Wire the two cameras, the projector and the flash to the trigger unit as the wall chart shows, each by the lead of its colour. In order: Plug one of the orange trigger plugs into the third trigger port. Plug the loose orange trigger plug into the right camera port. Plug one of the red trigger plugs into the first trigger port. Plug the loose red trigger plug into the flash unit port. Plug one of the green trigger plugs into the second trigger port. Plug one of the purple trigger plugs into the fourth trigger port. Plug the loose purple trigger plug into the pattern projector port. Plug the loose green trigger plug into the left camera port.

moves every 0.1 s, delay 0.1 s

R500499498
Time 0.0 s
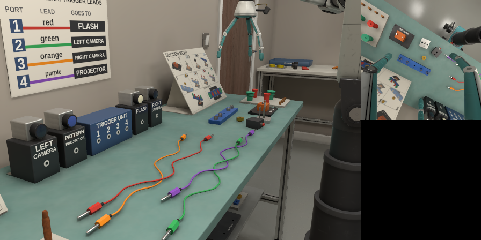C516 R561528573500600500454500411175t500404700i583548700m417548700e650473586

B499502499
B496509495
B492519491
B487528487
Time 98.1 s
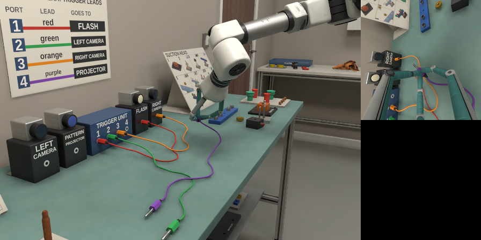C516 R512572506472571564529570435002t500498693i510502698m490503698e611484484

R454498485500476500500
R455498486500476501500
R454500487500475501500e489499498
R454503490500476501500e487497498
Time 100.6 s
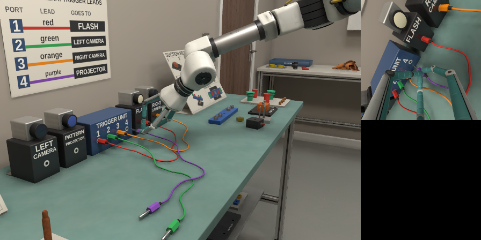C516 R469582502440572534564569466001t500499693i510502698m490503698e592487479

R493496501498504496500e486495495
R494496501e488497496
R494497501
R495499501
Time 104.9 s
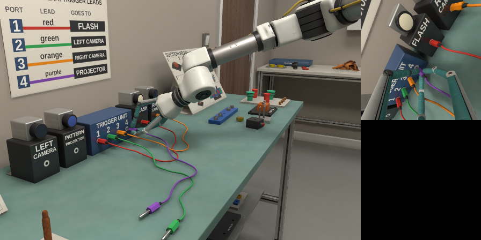C516 R462583506429559538552581473009t500491697i509507699m491508699e591495477

R487500506m537475478
R487500506t500523490i466478480m536477479
hold
hold
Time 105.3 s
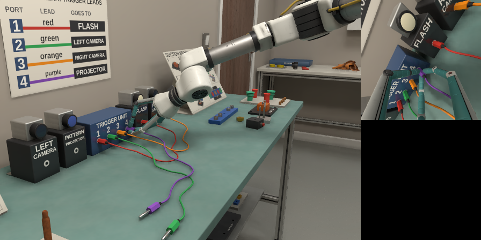C516 R459583507428559538552581473009t500492696i509508699m491508699e588495476

hold
R497500500
R499500499
R501500498
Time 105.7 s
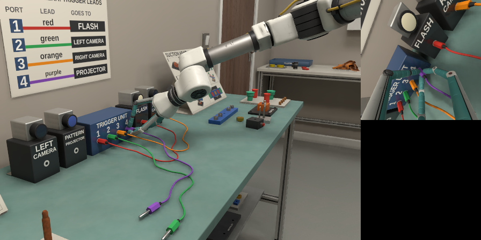C516 R459583507428559538552581473009t500492696i509508699m491508699e587495476

R502500497
R502500497
hold
hold
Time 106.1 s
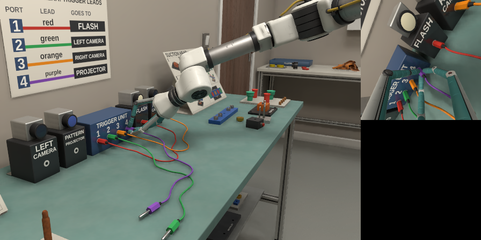C516 R459583507428558538552581473009t500491696i509506699m490507699e589495476

hold
R500500499t500513496i482489492m519488492
R499500499t500501500i500500501m500500501
Rt500499500i501501500m499501500
R500499499t500499500i501501500m499501500
R507496495t500499499i501501499m499501499
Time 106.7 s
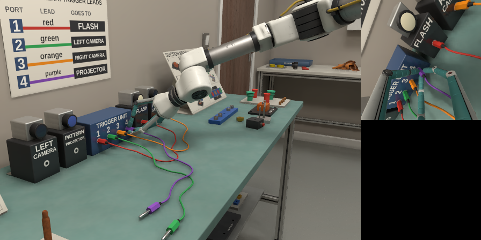C516 R459583507428559538552581473013t500489697i511507700m489508700e589495476

R516491490500499500500t500498500i502501500m498501500e517493508
R529482484500495499500t500489501i509505500m491504500
R538474478499490499500t500488502
R541472473499484498500t500492502i506503500
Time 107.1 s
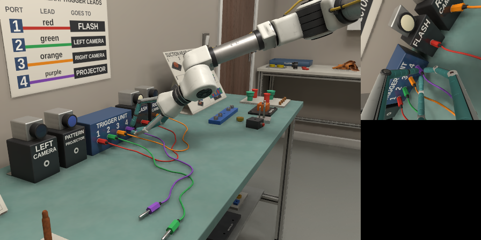C516 R463581504428559537552581473022t500484697i515510700m485510700e594493479

R537475466499480498500e533456512
R530482459499477497500t500500501e517449507
R523488454499476497500t500500501
R518494451499475497500i501500500
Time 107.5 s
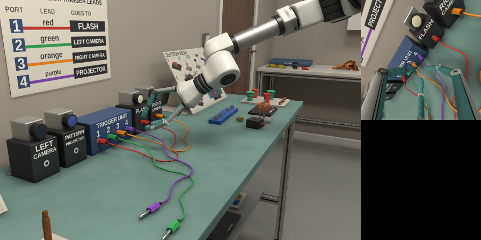C516 R476573493423561521559580485036t500476699i520513700m479512700e607481484

R515497450499475497500
R513499449499475497500
R512500449500476496500
R511501449500476496500e459459481
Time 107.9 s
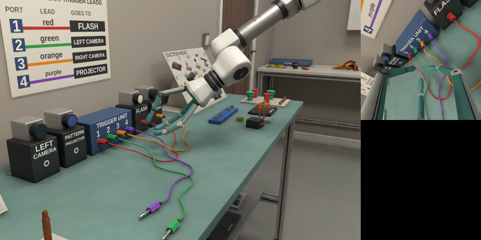C516 R482572473423563496563577504036t500476700i521513700m479512700e598459480

R510502449501476496500e466472483
R510503448501475496500e473481486
R510503448501475496500e475487487
R509502447501476497500e477490488
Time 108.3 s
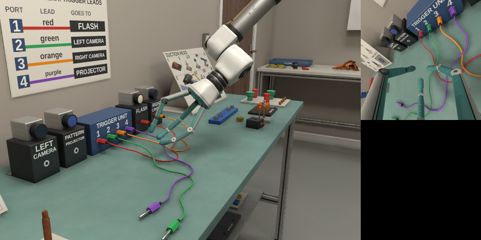C516 R486573457428566478563575520036t500476700i521513700m479512700e590452476

R509502447501476497500e476491487
R509502447501476497500e475492486
R508501448502476497500e473492484
R508502449502477498500
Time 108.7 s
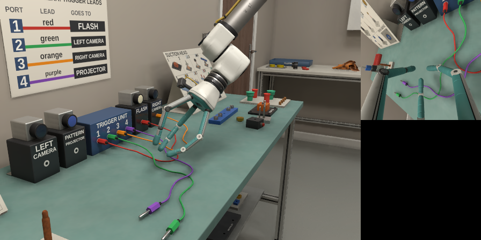C516 R490574436441569458556572540036t500476700i521513700m479512700e580448471

R507501450502478498500
R507502454502481498500
R506501458501484498500
R506501466501489499500
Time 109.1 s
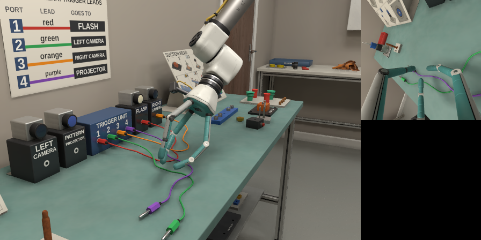C516 R493575422453571447547570554036t500476700i521513700m479512700e573446466

R504500475501493500500
R503500485500496500500
R501499493500498500500
hold
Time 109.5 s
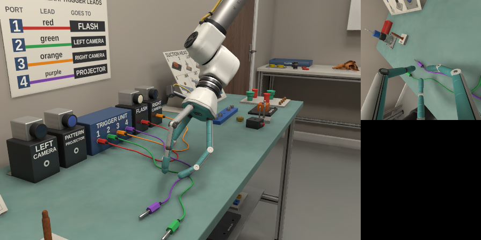C516 R495576412460572444542569559036t500476700i521513700m479512700e568445462

R500499499
hold
hold
R496504494t500501500i499499500m501499500
R492510488t500508498i490494497m511494497
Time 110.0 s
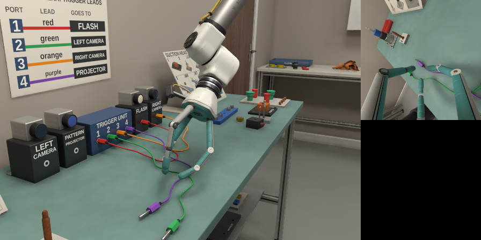C516 R495576412460572443541569559036t500476700i521513700m479512700e568445462

R487518480t500503500i498499500m502498500
R483524475t500505499i494497499m506496499
R483526475t500499501i502501501m497501501
R485526478
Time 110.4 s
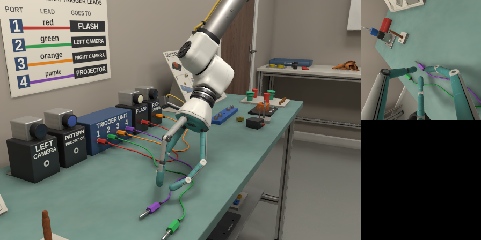C516 R491582405460572443541569559022t500482699i515509699m486508699e563450460

R490522484i502501501e485521492
R494516489e488516493
R496509494
hold
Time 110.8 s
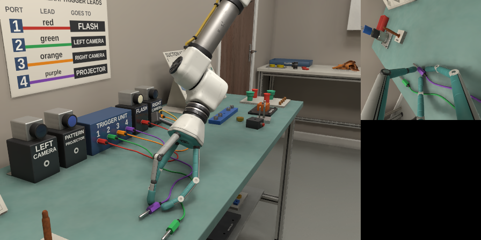C516 R487590400460572443541569559026t500481700i517509699m483509699e557458457

hold
Rm500502501
Ri501503501m500503501
Ri502504501
Rt500505500i496500501m504500501
R500501499
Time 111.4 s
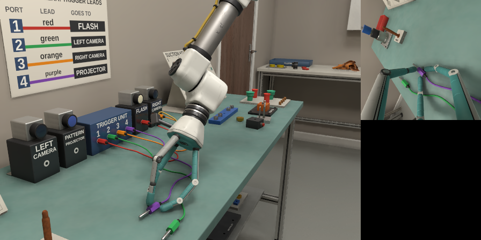C516 R487590400460572443541569559023t500482700i516508699m484507699e556458456

Rt500505500i496499500m505499500
Rt500502499m503500499
Rt500508497i489496496m511496496
Rt500514494i480490491m520490491
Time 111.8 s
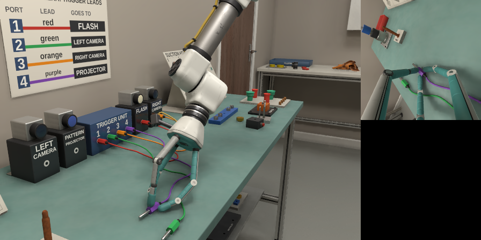C516 R487590400460572443541569559015t500487699i513505699m487505699e556459456

Rt500518492i473487487m527487487
Rt500514494i475489489m525489489
Rt500513495
R500501499t500512496
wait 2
R501492499500502500500t500515494i473488487m528488487
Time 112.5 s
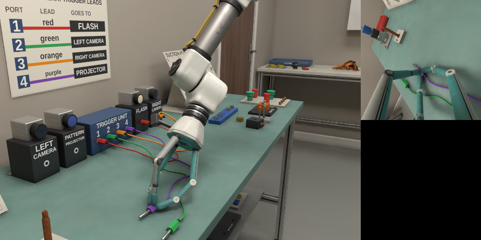C516 R487590400460572443541570559004t500495695i510501697m490501697e556459456

R500483499500505500500t500516494i472488486m529488486
R499470501500510500500t500515494i471487486
R497464504500515500500
R493464510501519500500
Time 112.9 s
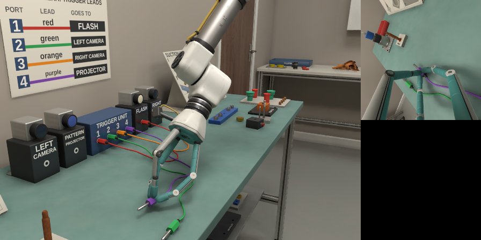C516 R487584401456572446545570556002t500497694i510503698m490502698e558455457

R488468515500521500500
R484476521500523500500t500512495i473487486m528487486
R481483524500523500500
R480491526500523500500t500511496i473488487m527487487
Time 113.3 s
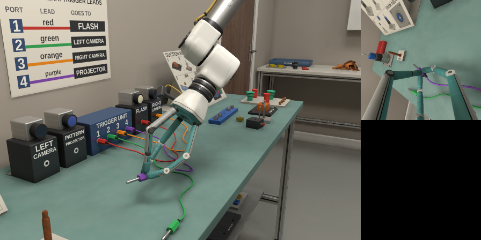C516 R482574407444572459558570543002t500498694i510503698m490503698e565447461

R478495527500523500500
R478497527500524501500e514520516
R477497528500524501500e511523514
R478498527500524501500e510525513
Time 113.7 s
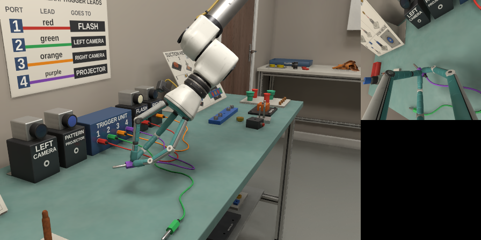C516 R474573418435572475567570525002t500498694i510503698m490503698e570451465

R477498528500524500500t500510496i474488487m526488487e506527510
R477498527500523500500e503525507
R476498528500523500500i475489488m525488488e498523503
R476499527501523501500e493522499
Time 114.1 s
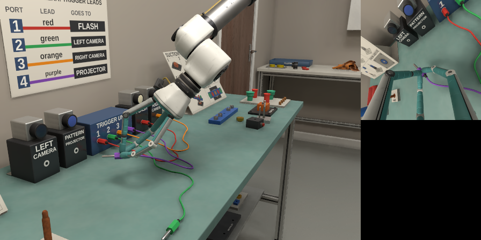C516 R464572431430572496572570503002t500498694i510503698m490503698e571461469

R475500526501524501500e488521495
R474503524501524501500e484520491
R473505523500524500500e478520487
R473509521500523500500e476521484
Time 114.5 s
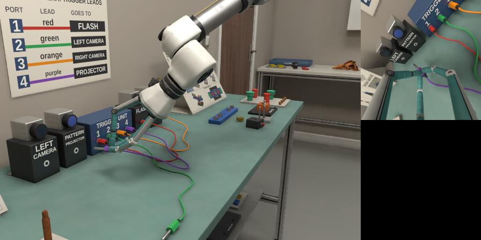C516 R455573441432571516570570484002t500498694i510503698m490502698e566467466

R473513518500521500500e474522481
R473514517501518501500
R475516514501514501500
R479514511501509500500
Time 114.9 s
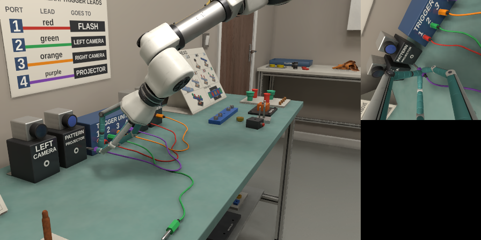C516 R446578448437571530564570469002t500498694i510503698m490502698e558475460

R485511507
R491506504
hold
hold
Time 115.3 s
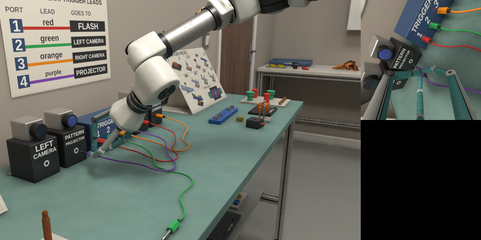C516 R443582451438572533563570467002t500498694i510503698m490502698e555478457

R500499498500500501500
hold
hold
R500499499
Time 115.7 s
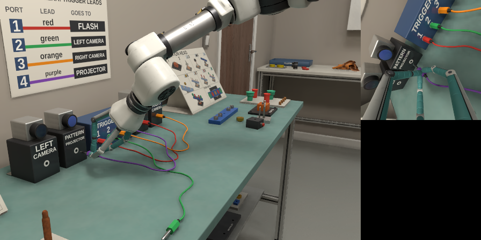C516 R442582451438571533563570467002t500498694i510503698m490502698e555479457

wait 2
R498499500
R496499501
R495499502
R494499502
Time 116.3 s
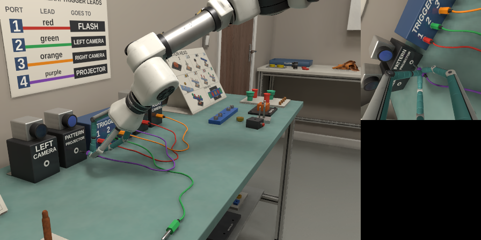C516 R441582452438571533563570467002t500498694i510503698m490502698e555479457

R494499502
R494499501
R494499501
R494498502
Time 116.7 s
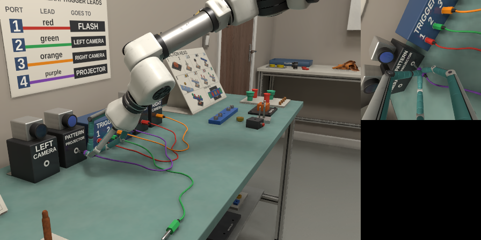C516 R439582453438571533563570467002t500498694i510503698m490502698e554480456

R494498502
R494498502
R494499502
R495499502e495502495
